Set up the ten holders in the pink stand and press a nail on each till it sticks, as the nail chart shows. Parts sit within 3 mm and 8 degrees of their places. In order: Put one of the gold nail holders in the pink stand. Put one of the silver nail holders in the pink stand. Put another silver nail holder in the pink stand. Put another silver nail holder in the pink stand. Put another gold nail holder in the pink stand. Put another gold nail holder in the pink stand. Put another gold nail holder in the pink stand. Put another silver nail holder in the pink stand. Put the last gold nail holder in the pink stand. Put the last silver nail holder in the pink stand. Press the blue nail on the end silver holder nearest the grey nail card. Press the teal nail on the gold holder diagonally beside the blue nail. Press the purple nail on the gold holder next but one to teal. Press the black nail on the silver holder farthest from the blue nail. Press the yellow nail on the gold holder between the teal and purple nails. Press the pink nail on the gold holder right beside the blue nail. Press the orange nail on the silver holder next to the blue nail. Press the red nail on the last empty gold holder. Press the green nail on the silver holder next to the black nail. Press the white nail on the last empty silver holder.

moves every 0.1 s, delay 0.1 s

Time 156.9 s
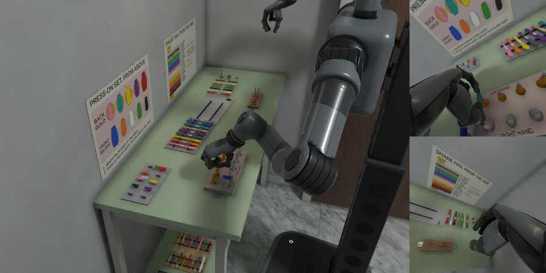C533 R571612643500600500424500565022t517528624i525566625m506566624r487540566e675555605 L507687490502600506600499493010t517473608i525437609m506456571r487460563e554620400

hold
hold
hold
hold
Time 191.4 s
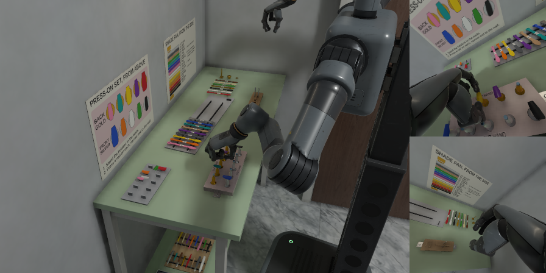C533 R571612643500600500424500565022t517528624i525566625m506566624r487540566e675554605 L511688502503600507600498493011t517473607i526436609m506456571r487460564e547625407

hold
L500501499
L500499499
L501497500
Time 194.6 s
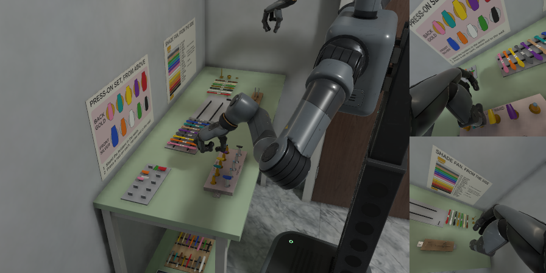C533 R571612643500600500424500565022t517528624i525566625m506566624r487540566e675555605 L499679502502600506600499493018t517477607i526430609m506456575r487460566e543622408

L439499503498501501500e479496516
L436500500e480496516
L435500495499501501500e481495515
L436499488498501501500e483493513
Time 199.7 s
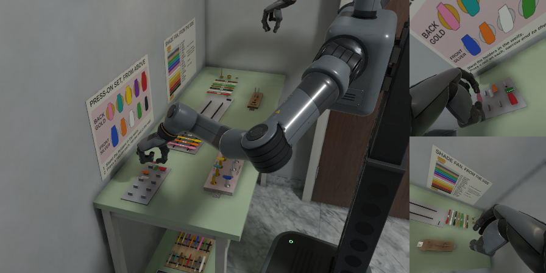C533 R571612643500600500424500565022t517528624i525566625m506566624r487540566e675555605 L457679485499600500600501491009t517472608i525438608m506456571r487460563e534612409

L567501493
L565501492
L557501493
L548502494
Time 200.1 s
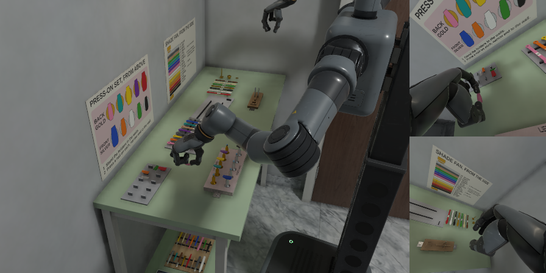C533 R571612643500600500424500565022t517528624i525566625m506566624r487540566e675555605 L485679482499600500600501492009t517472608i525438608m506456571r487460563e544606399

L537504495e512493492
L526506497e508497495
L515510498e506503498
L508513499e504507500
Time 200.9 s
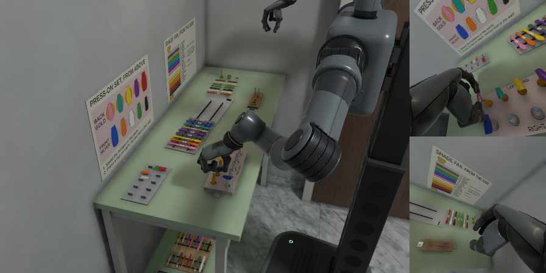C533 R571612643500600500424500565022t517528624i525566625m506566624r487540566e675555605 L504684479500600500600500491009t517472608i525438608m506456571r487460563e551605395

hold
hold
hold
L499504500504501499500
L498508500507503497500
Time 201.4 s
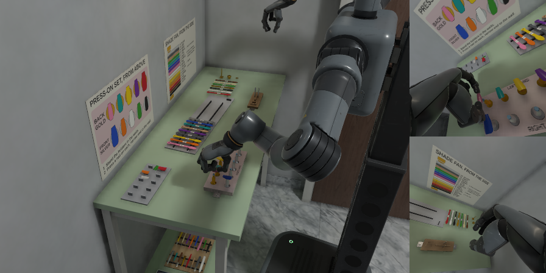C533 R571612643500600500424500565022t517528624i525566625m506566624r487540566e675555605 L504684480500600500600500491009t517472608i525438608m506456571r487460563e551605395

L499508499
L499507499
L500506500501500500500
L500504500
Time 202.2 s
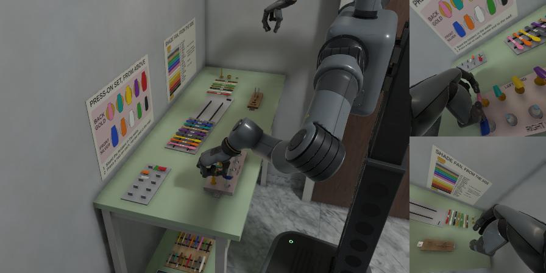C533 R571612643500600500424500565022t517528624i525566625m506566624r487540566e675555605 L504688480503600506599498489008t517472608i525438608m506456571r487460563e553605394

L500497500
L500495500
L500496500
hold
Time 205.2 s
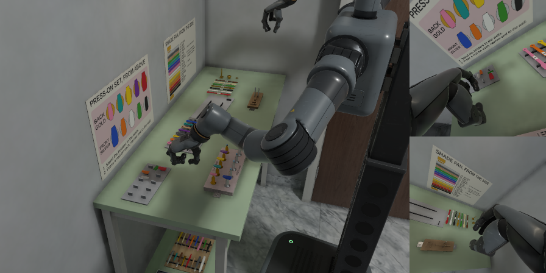C533 R571612643500600500424500565022t517528624i525566625m506566624r487540566e675555605 L476679485502600503599499488015t517475608i526432609m506456574r487460566e541606400

L440500514499500501500
L445500514498500502500e474512532
L456504513
L470511510
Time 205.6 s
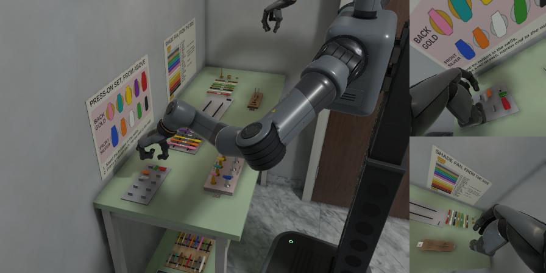C533 R571612643500600500424500565022t517528624i525566625m506566624r487540566e675555605 L451679492501600500599499488015t517475608i526432609m506456574r487460566e530614414

L483517506
L493520503
L498521501
L500520499
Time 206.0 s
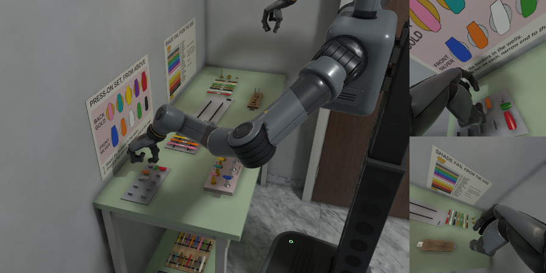C533 R571612643500600500424500565022t517528624i525566625m506566624r487540566e675555605 L444686494501600500599499488015t517475608i526432609m506456574r487460566e526619422

L500514499
L501507500
hold
hold
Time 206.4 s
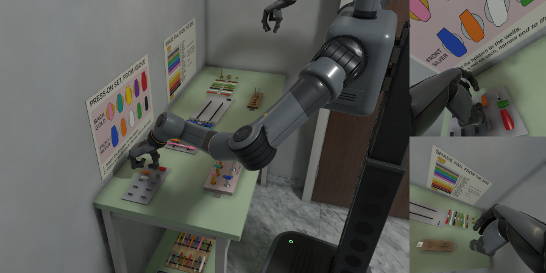C533 R571612643500600500424500565022t517528624i525566625m506566624r487540566e675555605 L444691494500600500599500489015t517475608i526432609m506456574r487460566e527621424

hold
hold
L500506500t500501499i500499500
L500512500500501500500
L501513500t500501500
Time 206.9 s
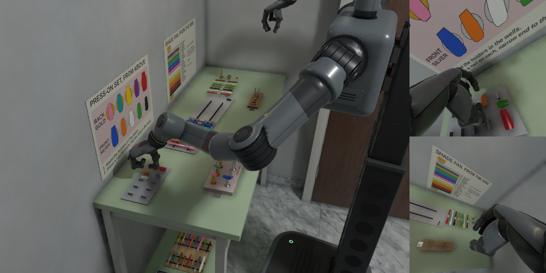C533 R571612643500600500424500565022t517528624i525566625m506566624r487540566e675555605 L444692494500600500599500489015t517476608i526432609m506456574r487460566e527622424

L500510500
L500505500
hold
hold
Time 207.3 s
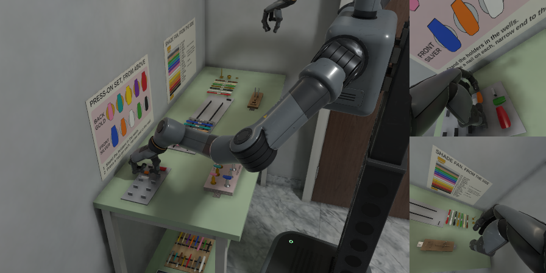C533 R571612643500600500424500565022t517528624i525566625m506566624r487540566e675555605 L444696494500600500599500488016t517476607i526431609m506456574r487460566e527624426

Lt500495500i500505500
hold
Li500505500
Lt500498500i500505500
Lt500502499i500501499
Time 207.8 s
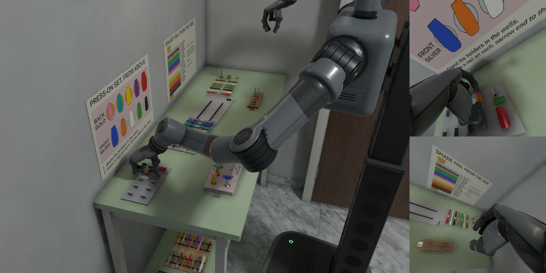C533 R571612643500600500424500565022t517528624i525566625m506566624r487540566e675555605 L444696494500600500599500488010t517473608i526435609m506456574r487460566e527624426

Lm500500498r500500499
Lt501499499i500502499r500500498
Lt500498500m500500498
Lm500500498r500500498
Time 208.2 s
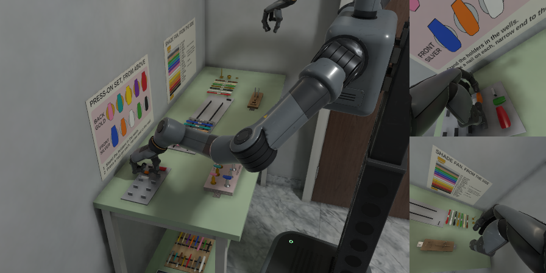C533 R571612643500600500424500565022t517528624i525566625m506566624r487540566e675555605 L444696494500600500599500488011t517474607i525437608m506456573r487460565e527624426

hold
hold
L500498500
L500495500
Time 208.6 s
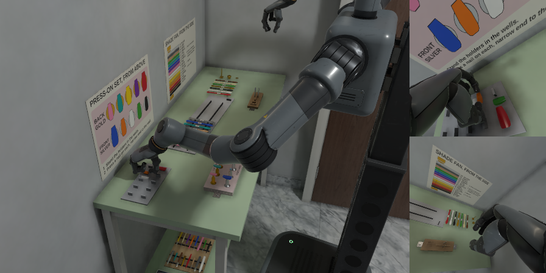C533 R571612643500600500424500565022t517528624i525566625m506566624r487540566e675555605 L444696494500600500599500488010t517473608i525436609m506456571r487460564e527624426

L500489500
L500483500
L501476500e496487493
L503472500
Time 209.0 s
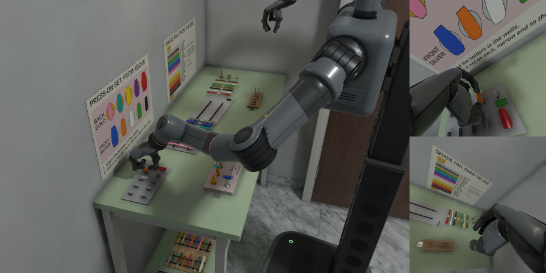C533 R571612643500600500424500565022t517528624i525566625m506566624r487540566e675555605 L444692494500600500599500488010t517473608i525437609m506456571r487460563e527622424

L510473501
L520478502499499500500
L534485504
L547492505
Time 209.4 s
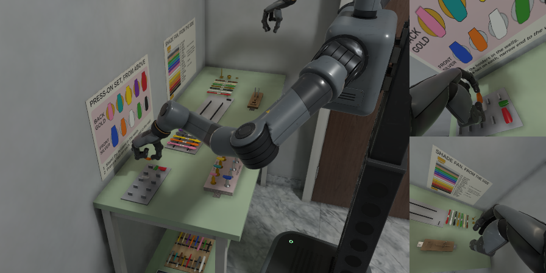C533 R571612643500600500424500565022t517528624i525566625m506566624r487540566e675554605 L449681495499600500599501488010t517473608i525437609m506456571r487460563e527617419

L558497501e517496478
L564499497500499499500e519493476
L566501493
L566501491
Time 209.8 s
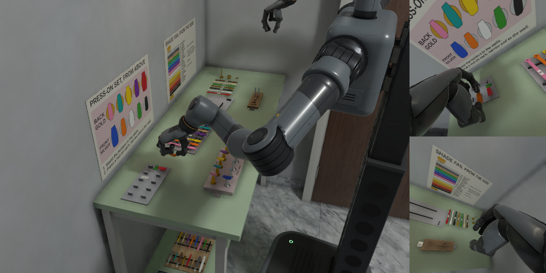C533 R571612643500600500424500565022t517528624i525566625m506566624r487540566e675555605 L473678495499600500599501489010t517473608i525436609m506456571r487460563e534615410

L565501489
L563501488500499499500e522491481
L555502489
L545502491
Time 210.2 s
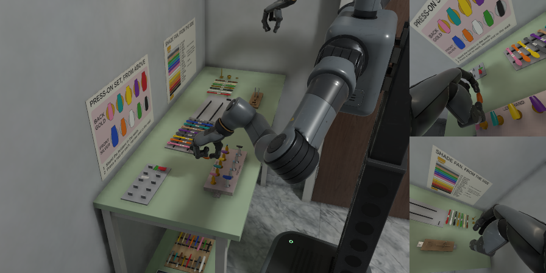C533 R571612643500600500424500565022t517528624i525566625m506566624r487540566e675555605 L501678491499600500599501490010t517473608i525436609m506456571r487460563e545612401

L534504493
L524506495e515505494
L515510497
L507513498
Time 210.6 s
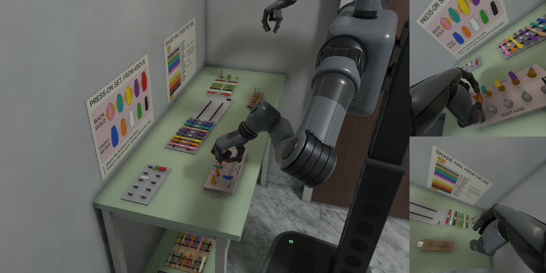C533 R571612643500600500424500565022t517528624i525566625m506566624r487540566e675555605 L517680487500600500600500490010t517473608i525436609m506456571r487460563e552612397

L502509499
L501504500
hold
L500500500
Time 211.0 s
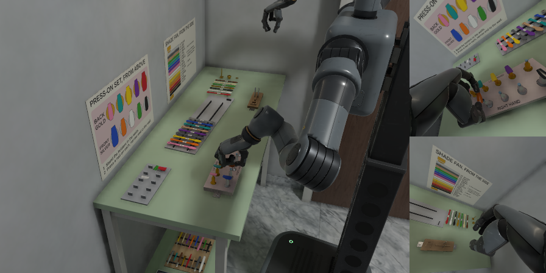C533 R571612643500600500424500565022t517528624i525566625m506566624r487540566e675555605 L519684487500600500600500490010t517473608i525436609m506456571r487460563e554614397

hold
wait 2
L499505500504500500500
L499509500506501500500
L500509500504501500500
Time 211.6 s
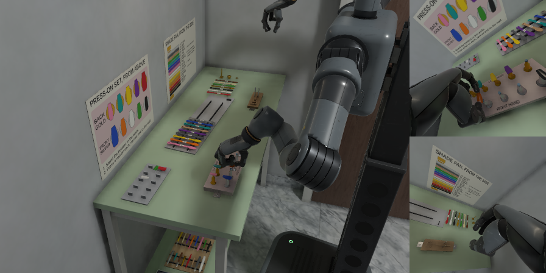C533 R571612643500600500424500565022t517528624i525566625m506566624r487540566e675555605 L519685487500600502600500490010t517473608i525436609m506456571r487460563e554613396

L500506500
L500505500
L500505500
hold
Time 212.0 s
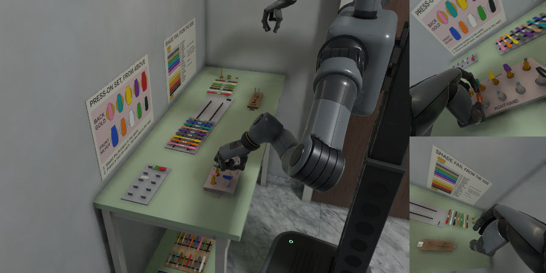C533 R571612643500600500424500565022t517528624i525566625m506566624r487540566e675555605 L518688487500600506599500489010t517473608i525436609m506456571r487460563e555613396

hold
L500501499
L500499499
L500497500
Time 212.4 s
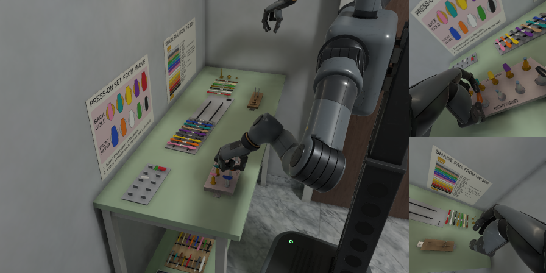C533 R571612643500600500424500565022t517528624i525566625m506566624r487540566e675555605 L519688487500600506599501489010t517473608i525436609m506456571r487460563e556614396

L500496500
L500497500
hold
hold
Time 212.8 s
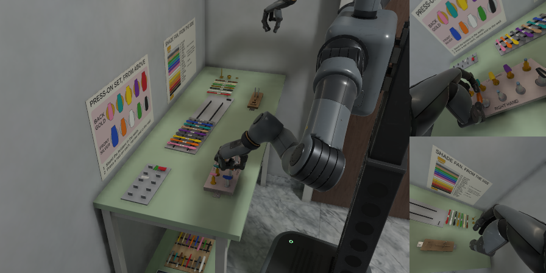C533 R571612643500600500424500565022t517528624i525566625m506566624r487540566e675555605 L519687487500600506599500489010t517473608i525437609m506456571r487460563e556613395

hold
hold
L500502500
L500504500
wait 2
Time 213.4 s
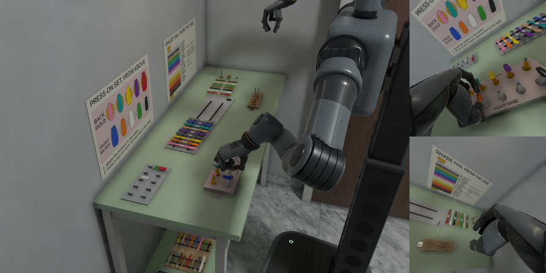C533 R571612643500600500424500565022t517528624i525566625m506566624r487540566e675555605 L518688487500600505599500489010t517473608i525437609m506456571r487460563e556613396

hold
Lt501500500i500501500
Lt500500501i500501500
Lt500501500i500499500
Lt500502500i500498500
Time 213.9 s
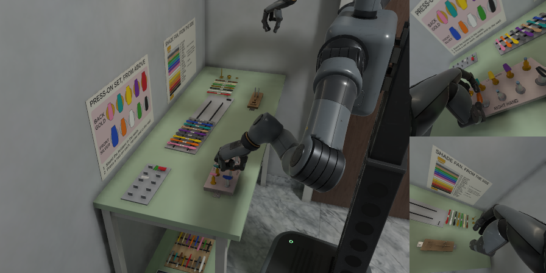C533 R571612643500600500424500565022t517528624i525566625m506566624r487540566e675555605 L519688487500600506599500489011t517473608i525437609m506456571r487460563e556614396

Lt500503500i501497500
Lt500503500i501495500m500500501r500500501
Lm500500503r500500502
Lr500500502
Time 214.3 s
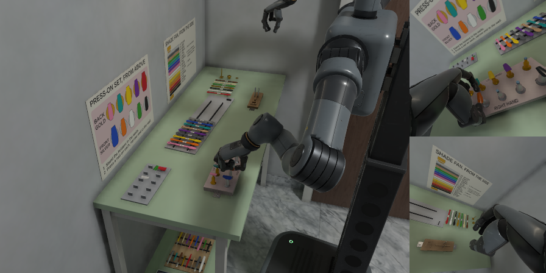C533 R571612643500600500424500565022t517528624i525566625m506566624r487540566e675555605 L518688487500600505599500489015t517476608i526433609m506456571r487460564e556614396

L500494501m500500502r500500502
L500484501m500500501
L494480502m500500501
L485483504499501500500e487491502
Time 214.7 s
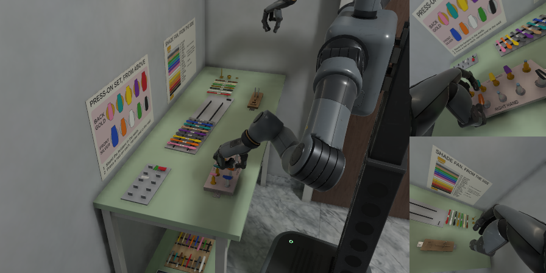C533 R571612643500600500424500565022t517528624i525566625m506566624r487540566e675555605 L518684487500600506599501489017t517477608i526431609m506456574r487460566e555612395

L473488508
L462493511499500500500
L452497514499500500500
L443499517498501500500e473513522
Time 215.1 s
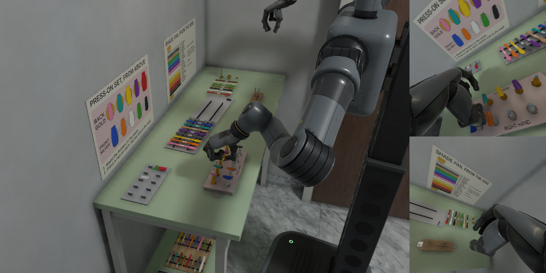C533 R571612643500600500424500565022t517528624i525566625m506566624r487540566e675555605 L508679490500600504599500489017t517477608i526431609m506456575r487460566e549611398

L438500518e470511526
L437499517499500501500
L439499514499500501500
L443500510498501501500
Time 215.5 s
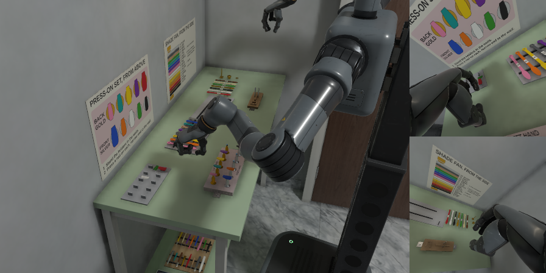C533 R571612643500600500424500565022t517528624i525566625m506566624r487540566e675555605 L478679499501600502599500488017t517477608i526431609m506456575r487460566e534618412

L454504504
L468511498
L482517495
L492521496e500505505
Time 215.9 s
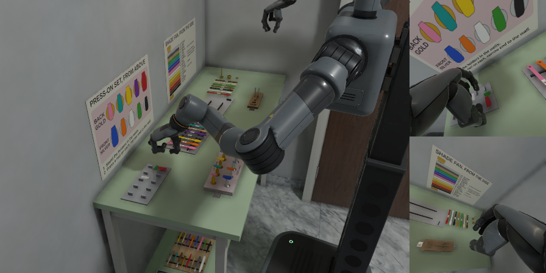C533 R571612643500600500424500565022t517528624i525566625m506566624r487540566e675555605 L461681501501600500599499487017t517477608i526431609m506456575r487460566e530620418

L497521498
L499519500
L501515500
L501507499
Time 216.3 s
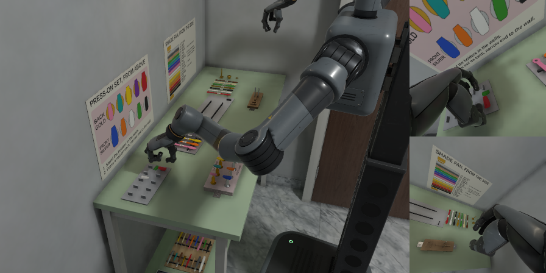C533 R571612643500600500424500565022t517528624i525566625m506566624r487540566e675554605 L459689500500600500599500487017t517477608i526431609m506456575r487460566e530622420

hold
hold
hold
hold
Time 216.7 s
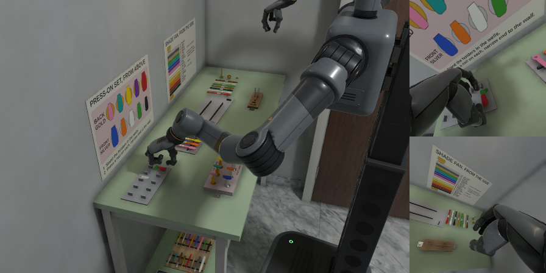C533 R571612643500600500424500565022t517528624i525566625m506566624r487540566e675554605 L459691500500600500599500487017t517477608i526431609m506456575r487460566e531623421

L500506500500501500500t500501500i500499500
L500512499
L500513499500501500500i500499500
L500510500
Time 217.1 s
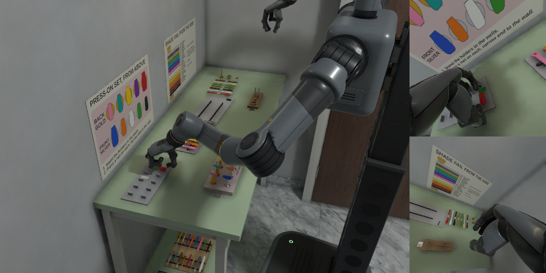C533 R571612643500600500424500565022t517528624i525566625m506566624r487540566e675554605 L459694499500600500599500486018t517478608i526430609m506456575r487460566e531624421

L500506500
hold
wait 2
Lt500495500i499505500
hold
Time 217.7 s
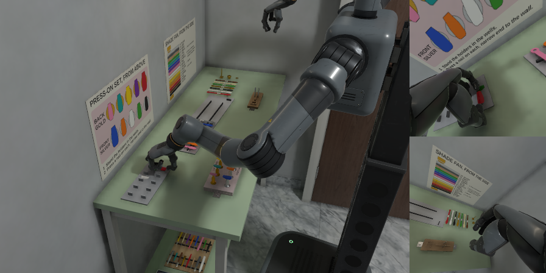C533 R571612643500600500424500565022t517528624i525566625m506566624r487540566e675554605 L459697499500600500599500486019t517478608i526430609m506456575r487460566e532625422

Li499505500
Li499505500
Lt501501499i500502499m500500499
Lm500500498r500500498
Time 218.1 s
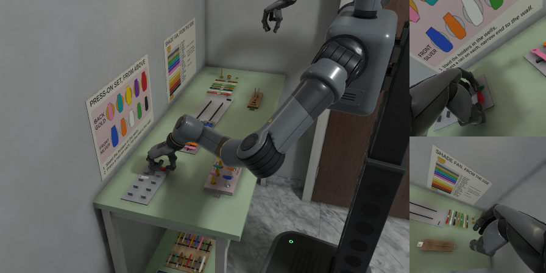C533 R571612643500600500424500565022t517528624i525566625m506566624r487540566e675554605 L459696499500600500599500486013t517475608i526434610m506456575r487460566e532625422

Li500500499m500500497
Lt500498500i500502500r500500498
hold
Lm500500499r500499499
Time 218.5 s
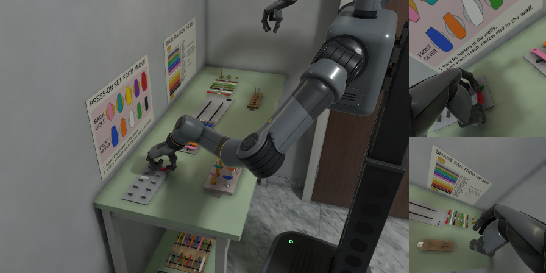C533 R571612643500600500424500565022t517528624i525566625m506566624r487540566e675554605 L459696499500600500599500486013t517476608i526435609m506456572r487460564e532625422

hold
Li500502499
hold
L500499500
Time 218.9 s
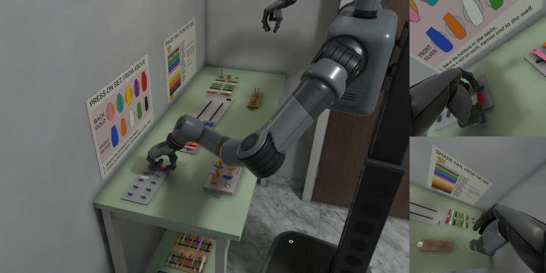C533 R571612643500600500424500565022t517528624i525566625m506566624r487540566e675554605 L459696499500600500599500486013t517475608i526435609m506456571r487459563e532625422

L500497500
L499493500
L499488500
L500482500
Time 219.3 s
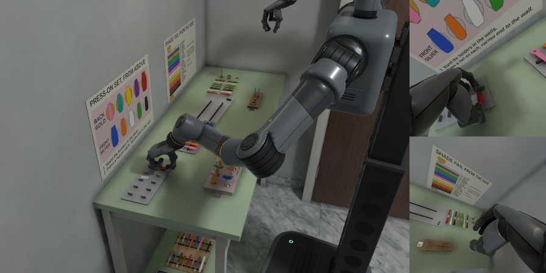C533 R571612643500600500424500565022t517528624i525566625m506566624r487540566e675554605 L459695499500600500599500486013t517475608i526435609m506456571r487459563e531625421

L501476501
L503474504e494488496
L508475509
L514480516500499500500
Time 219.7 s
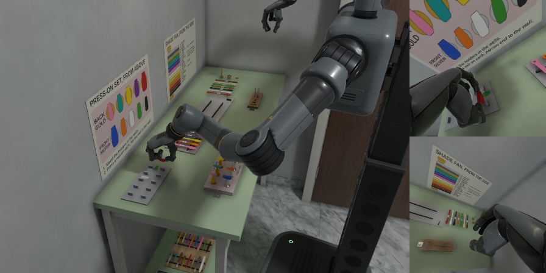C533 R571612643500600500424500565022t517528624i525566625m506566624r487540566e675554605 L459685500500600500599501486013t517475608i526435609m506456571r487459563e530621419

L521486525
L530491533
L539496537499499499500
L547499535e500517519
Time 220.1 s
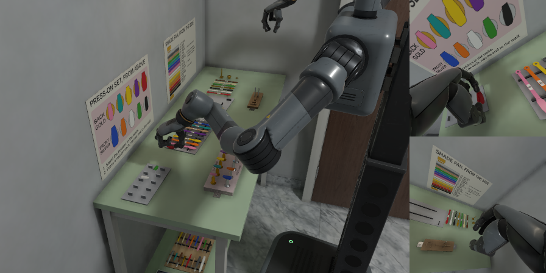C533 R571612643500600500424500565022t517528624i525566625m506566624r487540566e675554605 L468679510499600501599501487013t517475608i526435609m506456571r487459563e529623423

L554500528e504516514
L559500519500499500500e509516509
L560500510e512515504
L555500503e513514501
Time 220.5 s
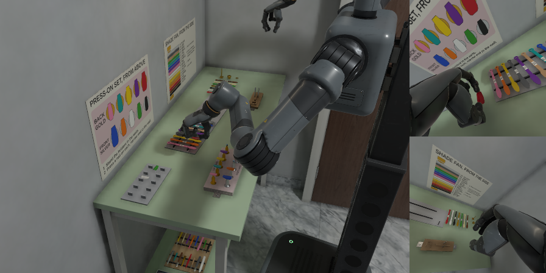C533 R571612643500600500424500565022t517528624i525566625m506566624r487540566e675554605 L492679523500600500599500488013t517475608i526435609m506456571r487459563e531630429

L547502500e512512500
L536504500e510510501
L527505501e508508502
L518508500e506506501
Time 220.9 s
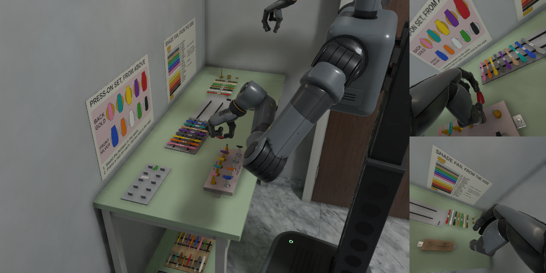C533 R571612643500600500424500565022t517528624i525566625m506566624r487540566e675555605 L512679523499600500599501489013t517475608i526435609m506456571r487459563e536636429

L509512500e504504500
L503512500
hold
hold
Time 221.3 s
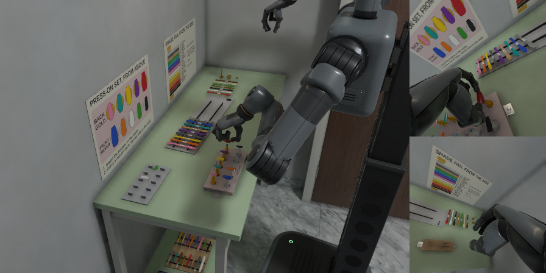C533 R571612643500600500424500565022t517528624i525566625m506566624r487540566e675555605 L518683523500600500599500488013t517475608i526435609m506456571r487459563e538638430

hold
hold
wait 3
L499503498507500498500
L498505497514500496500
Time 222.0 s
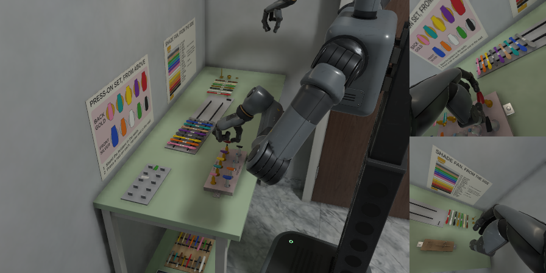C533 R571612643500600500424500565022t517528624i525566625m506566624r487540566e675555605 L517684523500600500599500488013t517475608i526435609m506456571r487459563e538638430

L499505498510500497500
L500505499504500499500
L500505500
L500505501
